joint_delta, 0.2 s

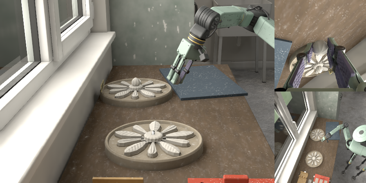R joints 56 105 -70 126 -89 85 -72, 678 84 123, 43 7 -90, 49 82 30, 32. Torso joints 618. Base. Camera 269 1576 582, 34 -89 -31, -94 -35 -3

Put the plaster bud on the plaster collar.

R416507488496468461420490 B500500500
